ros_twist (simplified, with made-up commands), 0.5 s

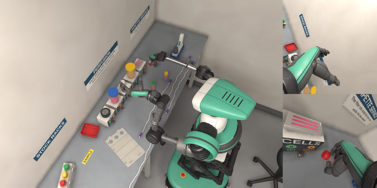R 661 -439 41, 4 -1 -100, 83 -56 4, 12, tips 17 25 106, 18 61 107, 6 44 65, -10 42 58, -21 41 53. L 536 117 558, 76 -62 18, -64 -71 28, 96, tips 15 12 123, 21 -106 124, 4 -106 125, -13 -107 122, -28 -104 102. Base. Camera 97 776 1594, 27 -48 -83, -89 -46 -3

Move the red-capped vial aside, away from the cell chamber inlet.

right_twist: {linear: {x: 0.001, y: -0.008, z: 0.033}, angular: {x: 0.50, y: -0.48, z: -0.17}}
right_gripper: {position: 0.009}
right_thumb: {thumb_x: 0.000, thumb_y: 0.000, thumb_z: 0.000}
right_index: {index_x: 0.000, index_y: 0.000, index_z: 0.000}
right_middle: {middle_x: 0.000, middle_y: 0.000, middle_z: 0.000}
right_ring: {ring_x: 0.000, ring_y: 0.000, ring_z: 0.000}
right_little: {little_x: 0.000, little_y: 0.000, little_z: 0.000}
left_twist: {linear: {x: 0.000, y: 0.000, z: 0.000}, angular: {x: 0.00, y: 0.00, z: 0.00}}
left_gripper: {position: 0.096}
left_thumb: {thumb_x: 0.000, thumb_y: 0.000, thumb_z: 0.000}
left_index: {index_x: 0.000, index_y: 0.000, index_z: 0.000}
left_middle: {middle_x: 0.000, middle_y: 0.000, middle_z: 0.000}
left_ring: {ring_x: 0.000, ring_y: 0.000, ring_z: 0.000}
left_little: {little_x: 0.000, little_y: 0.000, little_z: 0.000}
cmd_vel: {linear: {x: 0.000, y: 0.000}, angular: {z: 0.000}}
